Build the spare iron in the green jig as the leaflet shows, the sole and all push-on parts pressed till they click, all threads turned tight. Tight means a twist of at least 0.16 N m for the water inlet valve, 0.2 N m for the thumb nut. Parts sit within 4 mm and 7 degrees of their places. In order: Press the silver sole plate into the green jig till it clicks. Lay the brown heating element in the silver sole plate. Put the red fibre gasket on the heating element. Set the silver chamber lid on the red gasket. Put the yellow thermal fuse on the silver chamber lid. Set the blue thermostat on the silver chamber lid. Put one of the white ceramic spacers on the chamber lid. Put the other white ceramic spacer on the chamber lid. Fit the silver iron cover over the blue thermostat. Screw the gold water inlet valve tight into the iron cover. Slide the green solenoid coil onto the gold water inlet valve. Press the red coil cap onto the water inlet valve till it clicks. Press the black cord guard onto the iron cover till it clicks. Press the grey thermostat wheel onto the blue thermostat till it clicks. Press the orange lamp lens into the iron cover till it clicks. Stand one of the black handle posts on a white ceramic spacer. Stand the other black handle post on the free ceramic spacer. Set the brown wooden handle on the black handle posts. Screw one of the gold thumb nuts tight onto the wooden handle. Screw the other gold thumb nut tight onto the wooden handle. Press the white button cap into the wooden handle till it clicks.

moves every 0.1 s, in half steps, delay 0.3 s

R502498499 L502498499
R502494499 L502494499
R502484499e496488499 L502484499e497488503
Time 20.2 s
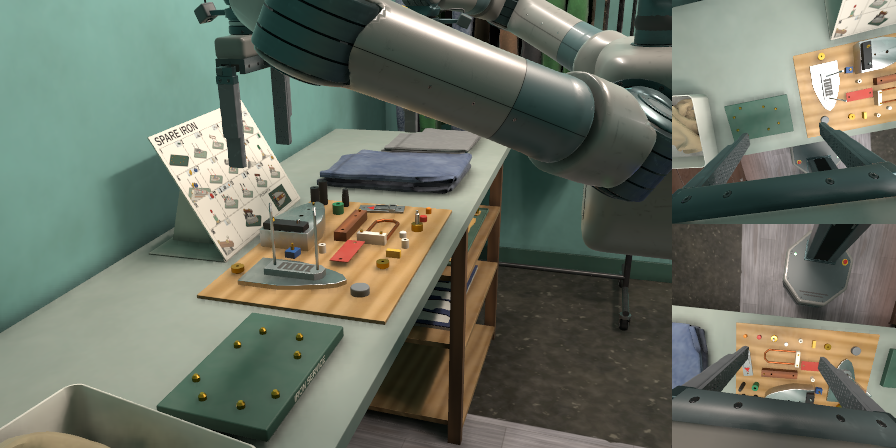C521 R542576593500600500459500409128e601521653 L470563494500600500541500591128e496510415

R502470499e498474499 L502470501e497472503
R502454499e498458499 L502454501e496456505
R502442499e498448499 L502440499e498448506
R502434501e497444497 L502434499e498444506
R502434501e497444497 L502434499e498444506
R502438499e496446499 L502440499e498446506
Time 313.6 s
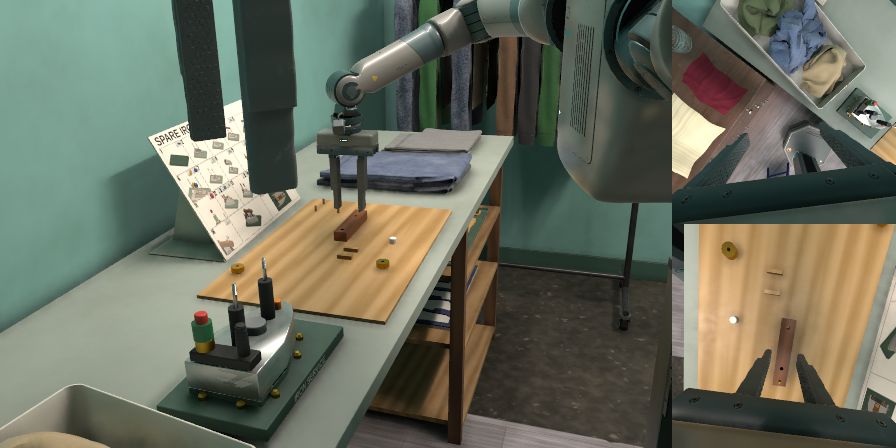C521 R503625607500600500406500535046e580524624 L484526349500600500459500591128e545492301

R501550498e474510495
R500558500e479522494
R502552501e481518495
R502538499501500502500
hold
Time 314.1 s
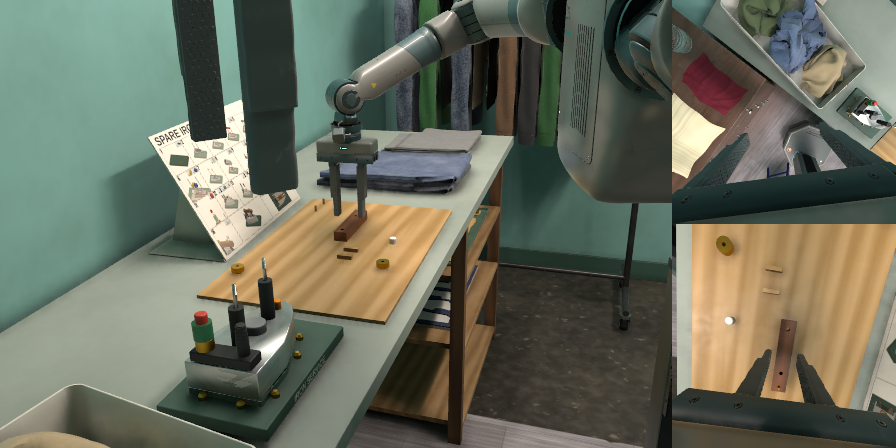C521 R503632606500600500406500535046e577526624 L484526349500600500459500591128e545493301

hold
R502500501
R502500501500500500474
hold
hold
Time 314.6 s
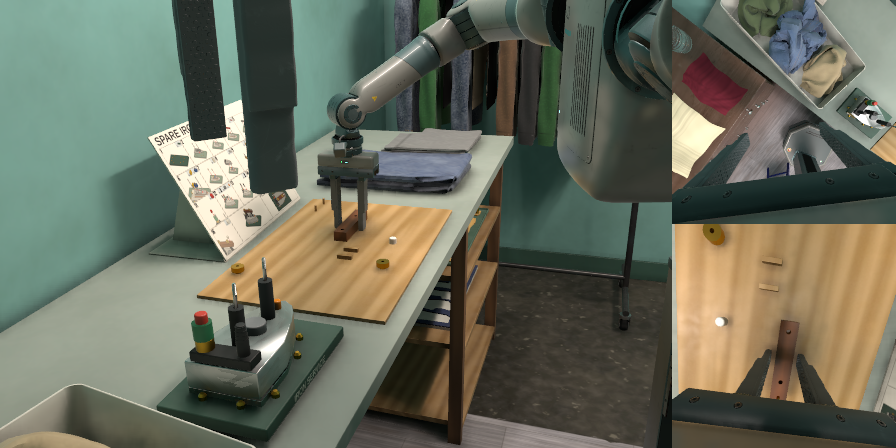C521 R503637606499600500406499535046e575527623 L484526349500600500459500591128e545492301

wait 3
R502484499
R501470498
R498448491
R495436480
R488434451
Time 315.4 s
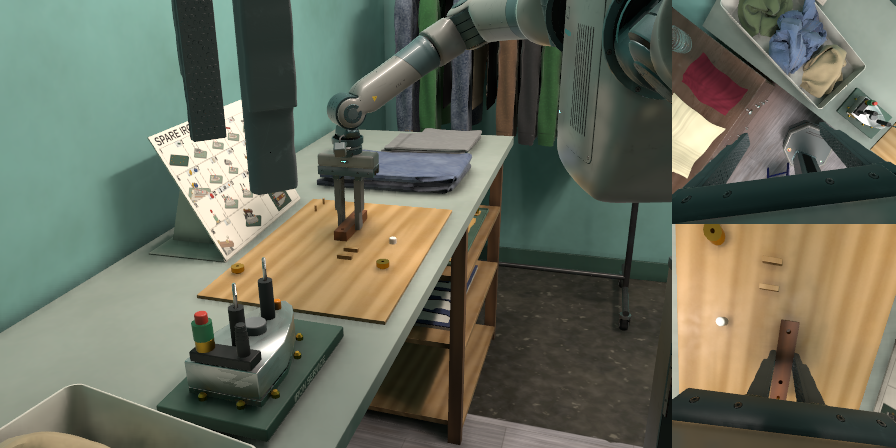C521 R503636606500600500406500535029e576527623 L484526349500600500459500591128e545492301

R483442425
R474448391
R466448366
R462446349e413498478
R462444343e398496470
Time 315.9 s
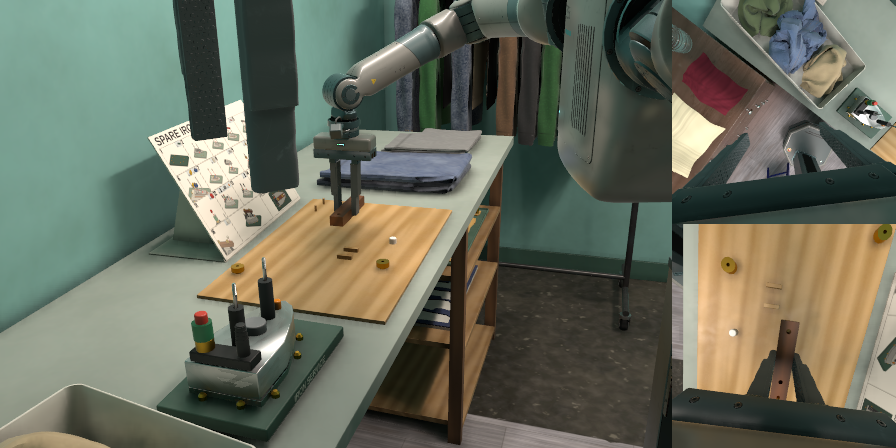C521 R500624596499600500406499535029e575525623 L484526349500600500459500591128e545492301

R463444341e386494461
R463444341
R463444341498502499500
R462444343
R463446341e370490423
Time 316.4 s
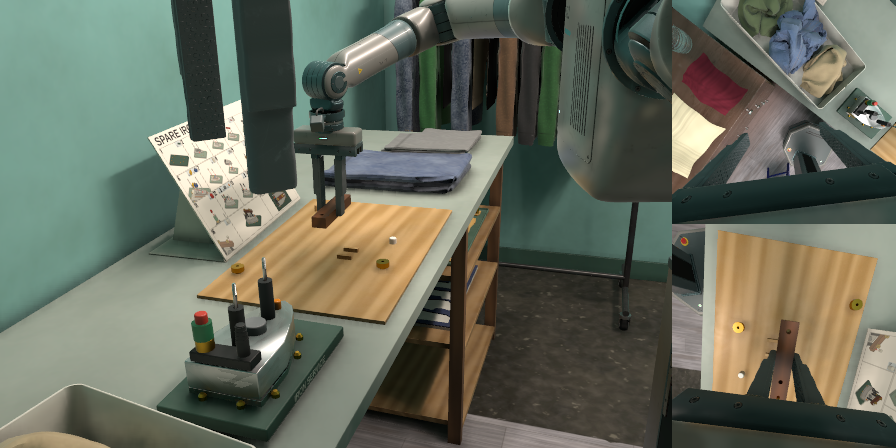C521 R492613564500600501406499535029e554524617 L484526349500600500459500591128e545492301

R463446341
R463444341
R462444343
R462444343e382476385
R462448343
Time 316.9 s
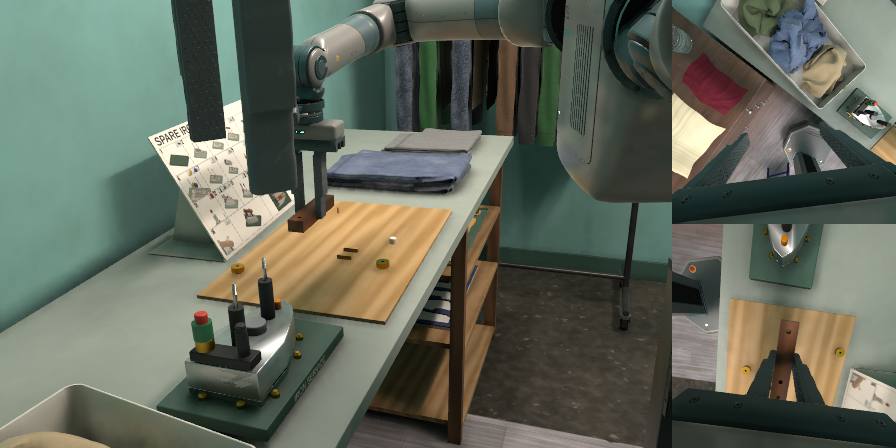C521 R483602531500600500407500536029e528522602 L484526349500600500459500591128e545492301

R461460338
R459472338
R461486338
R463492345
R469496363
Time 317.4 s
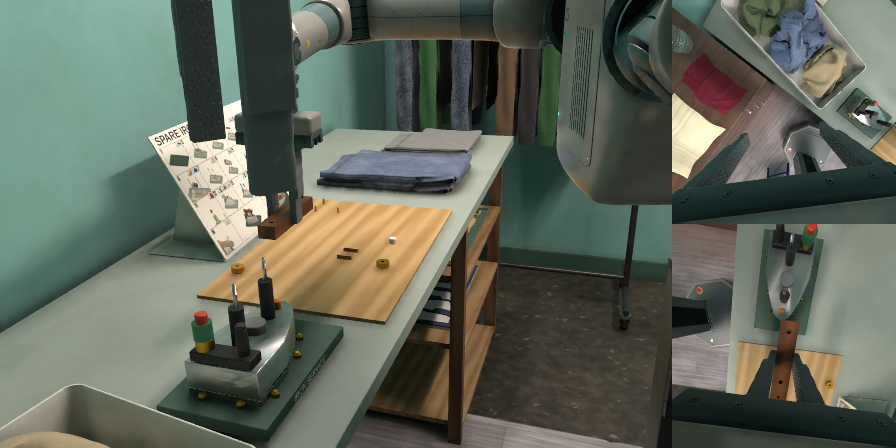C521 R474592497500600500407500536029e505518576 L484526349500600500459500591128e545493301

R473496387
R480498420
R488498447
R495498474
hold
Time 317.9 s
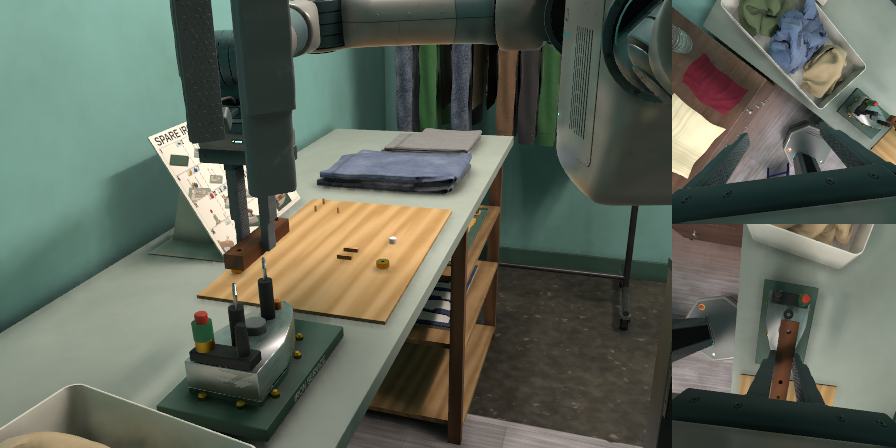C521 R467592470500600501407500536029e493519551 L484526349500600500459500591128e545493301

hold
hold
R503512503
R503528503
R503540503
R501540502500502500500
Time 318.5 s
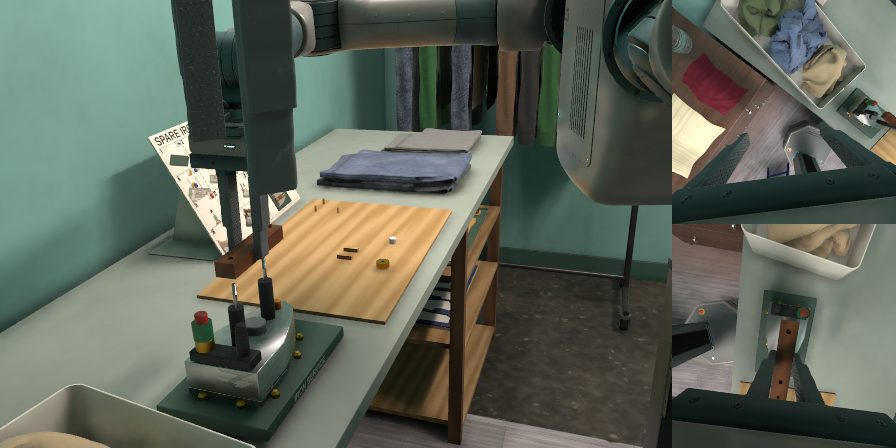C521 R466592466500600500407500536029e492520548 L484526349500600500459500591128e545493301

R501534502
R501530502
hold
hold
hold
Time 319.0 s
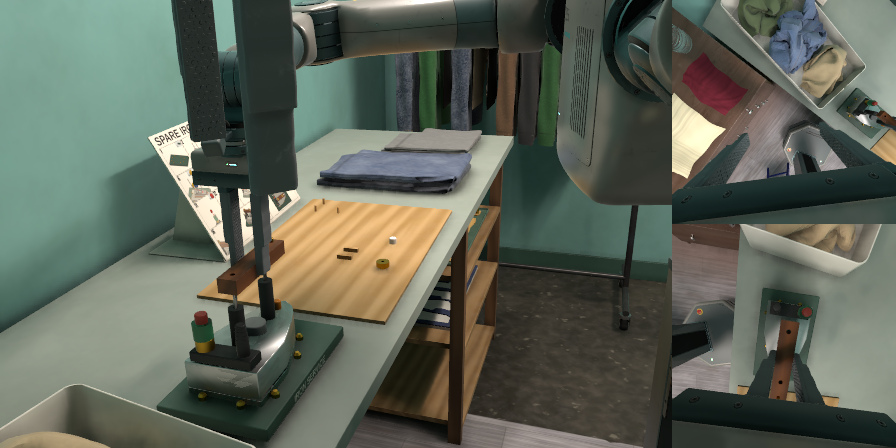C521 R466599467500600500407500537029e492524547 L484526349500600500459500591128e545493301

hold
R503502503
R503500505
hold
R501500504
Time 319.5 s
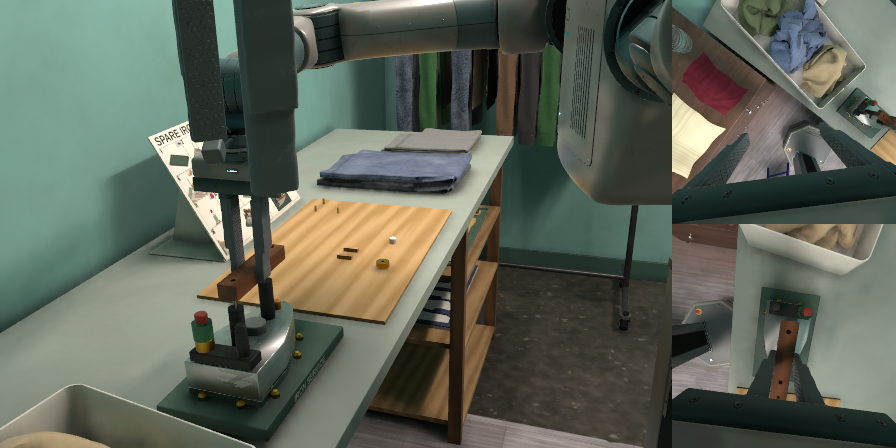C521 R466600467500600500407500537029e492524547 L484526349500600500459500591128e545493301

R499500502
Re498492493
R502496499
hold
R504496499
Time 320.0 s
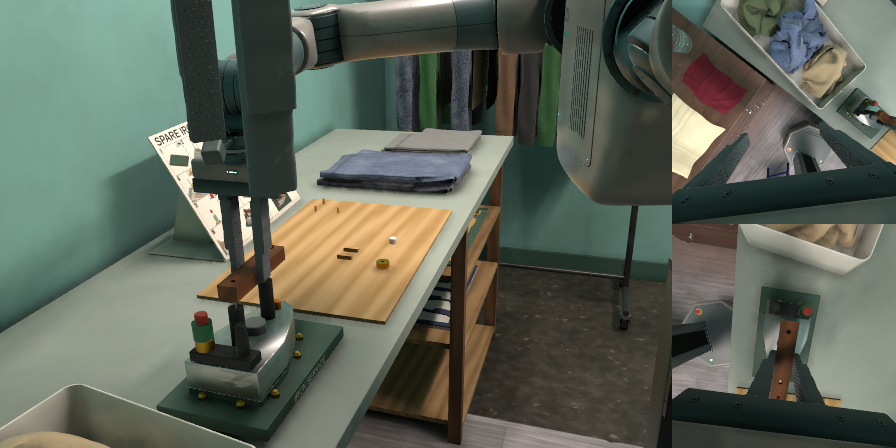C521 R466600467500600500407500537029e492524547 L484526349500600500459500591128e545493301

R506498500
R506498502
R505498504
R503500503
R501502502
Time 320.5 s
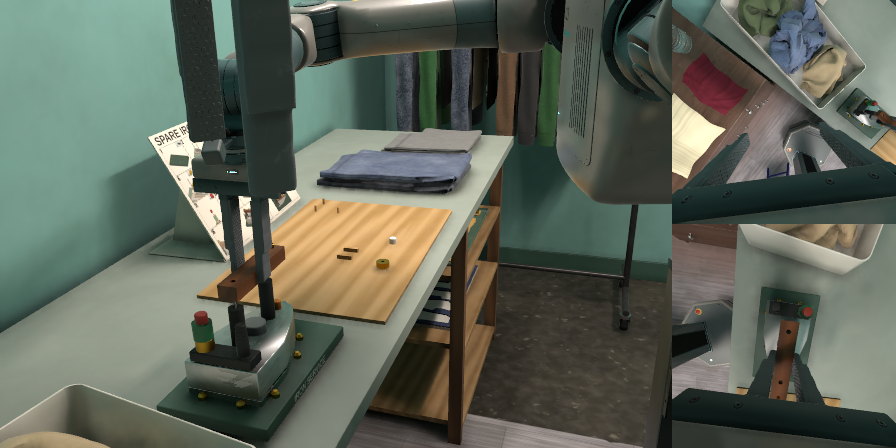C521 R466600467500600500407500537029e492523547 L484526349500600500459500591128e545493301

R501504502
hold
hold
hold
hold
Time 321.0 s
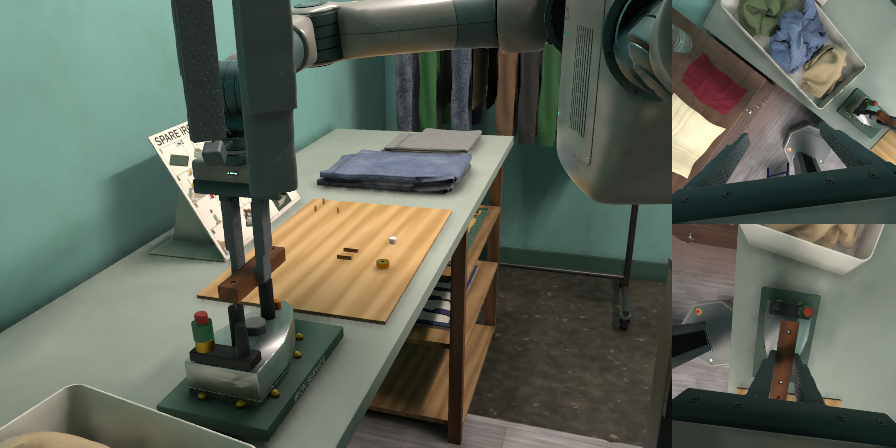C521 R466601467500600500407500537029e492524547 L484526349500600500459500591128e545493301

R502506501
R502514501
R504520501
R503518503
R503512503
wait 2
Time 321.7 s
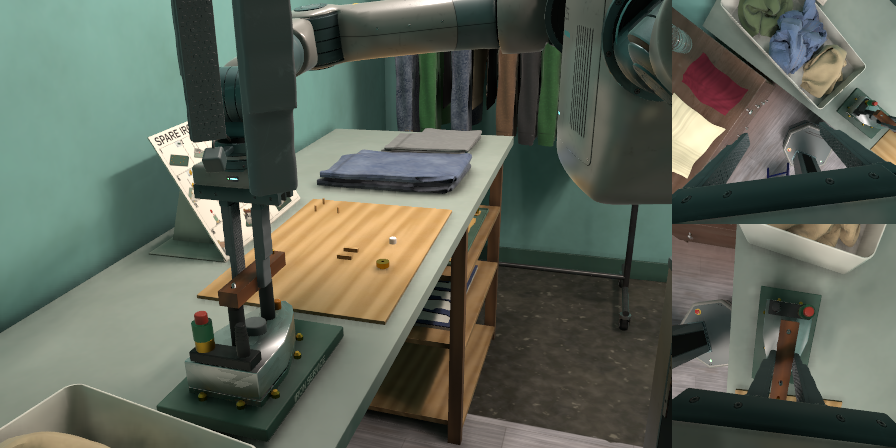C521 R466604467500600500407500537029e492526547 L484526349500600500459500591128e545493301

hold
R502498501500500500513
hold
hold
hold
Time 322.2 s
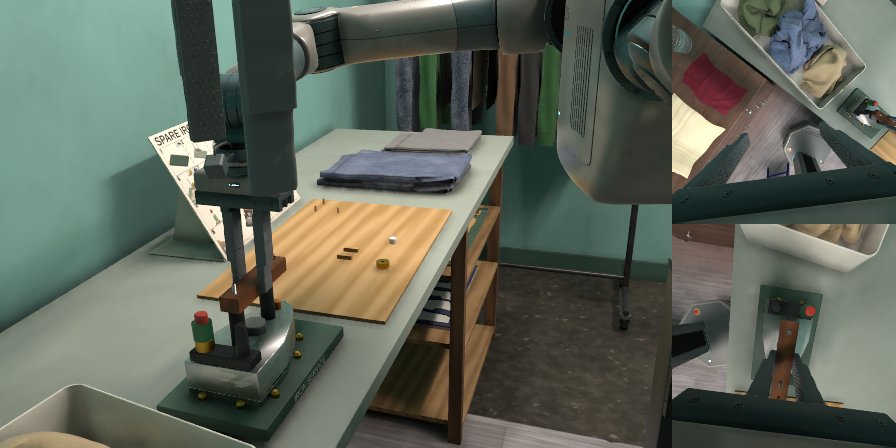C521 R466605467500600500407500537038e492526547 L484526349500600500459500591128e545493301

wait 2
R501480502
R501460502
R500436506500498500500
R501426513500494500500
R497438528500488500500
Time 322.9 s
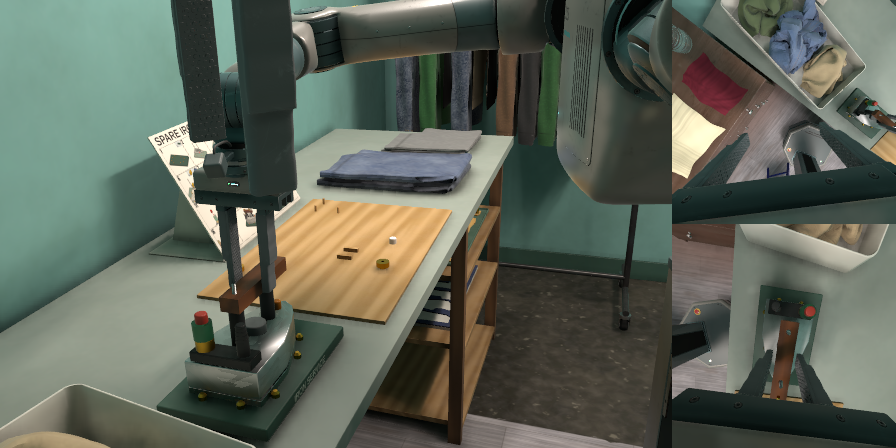C521 R466603467500600500407500537042e492525547 L484526349500600500459500591128e545493301

R491458549500482500500
R484484583500472500500
R476502610500460500500
R471516637500446500500
R467528653500434500500
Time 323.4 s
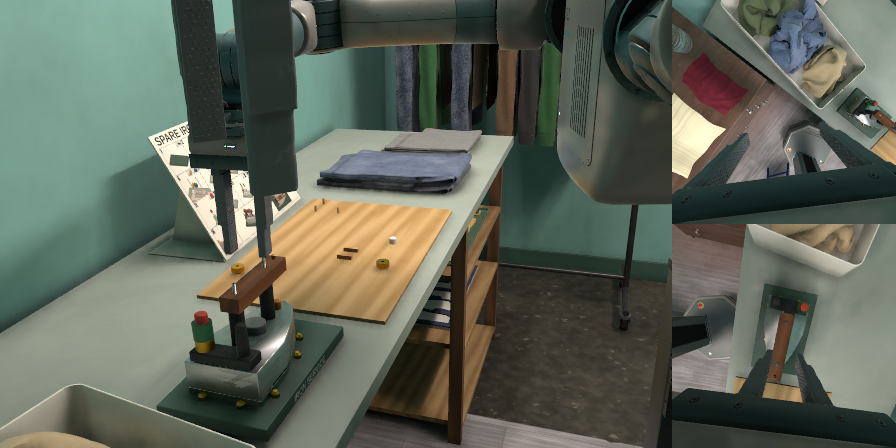C521 R464592473500600500404500528042e494518553 L484526349500600500459500591128e545493301

R465544658500424500500
R466560656500418500500
R467572653500416500500
R468580649502416501500e548530567
R468584647502418501500
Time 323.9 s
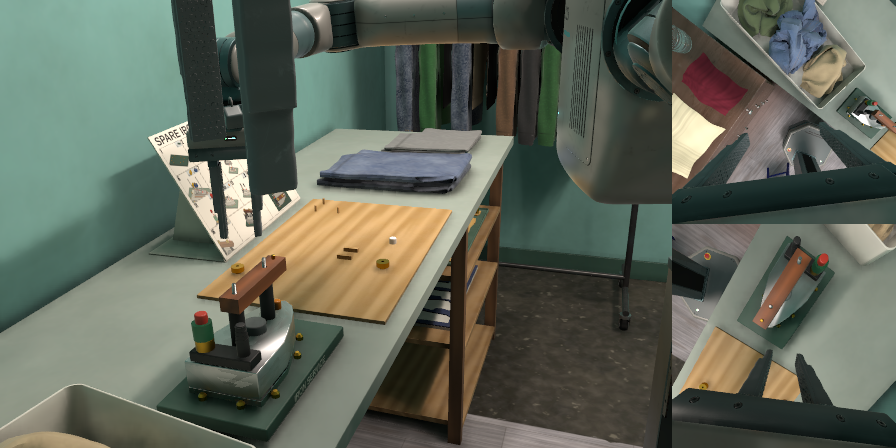C521 R457599503500600499402500481042e504522575 L484526349500600500459500591128e545493301

R468586647501420502500
R469584645499428502500
R470580639499438502500
R475570624501452502500
R479558602501466502500
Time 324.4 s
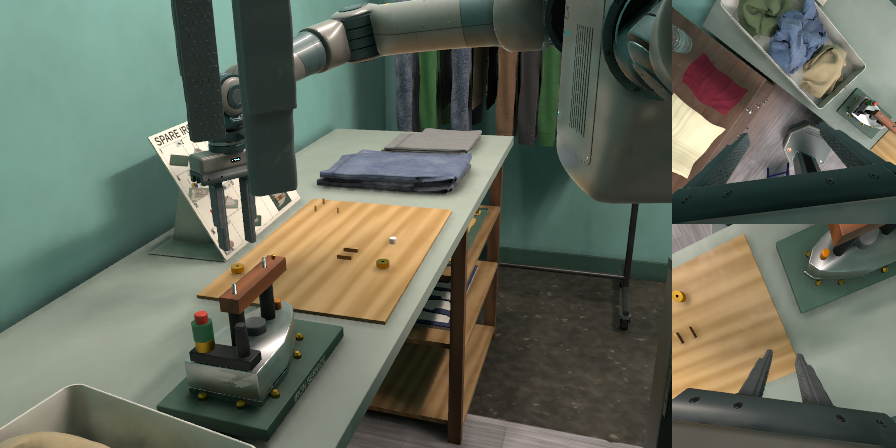C521 R450616534500600500428500431042e514529587 L484526349500600500459500591128e546493301

R484542574
R491526549
R495514526
hold
hold
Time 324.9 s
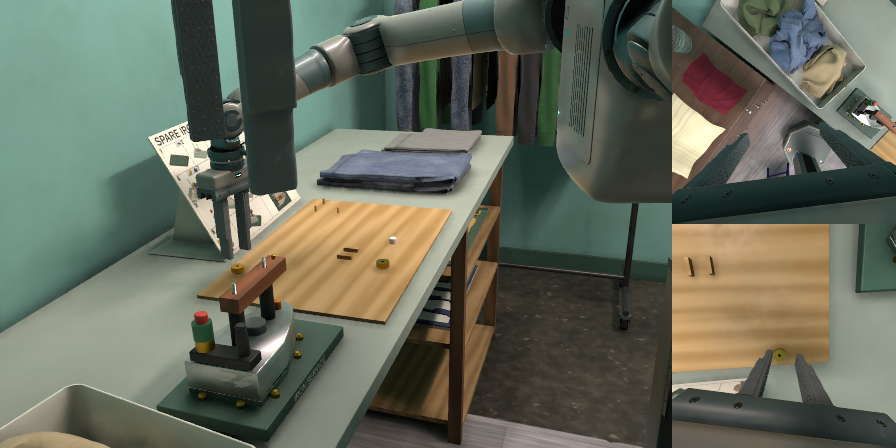C521 R446628554500600500446500416042e518534591 L484526349500600500459500591128e546493301

hold
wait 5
R501510498
R501522498
R500536500
R500538500
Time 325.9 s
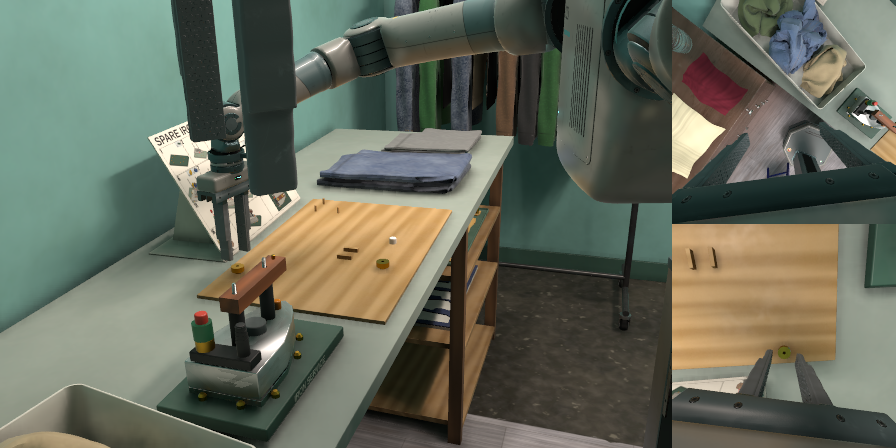C521 R445629555500600500446500416042e518535591 L484526349500600500459500591128e546493301

R502534501
R501524502500500500500
R504514501
hold
R502502501
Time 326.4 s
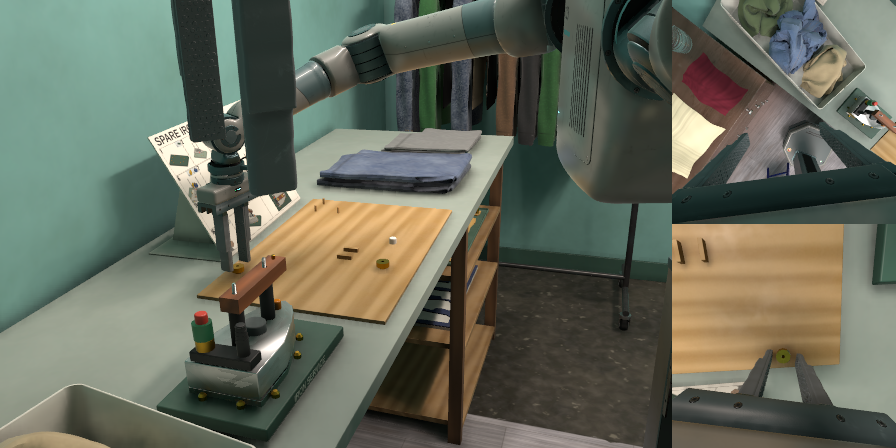C521 R445635555500600500446500416042e518538589 L484526349500600500459500591128e546493301

R502500501500500500476
hold
R502498501
hold
hold
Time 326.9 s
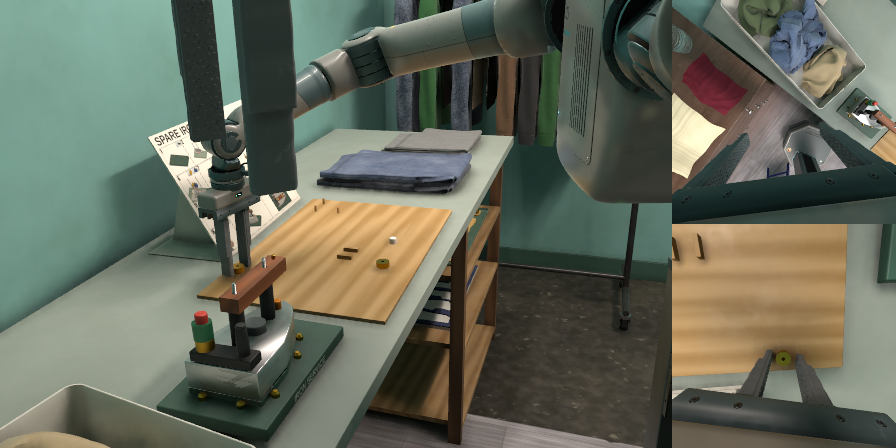C521 R445637555500600500446500416040e517539589 L484526349500600500459500591128e546493301

hold
R502482501500500500490
R502466499500498500500
R502446492500496500500
R506434479500492500500
R509428453500482500500e488458497
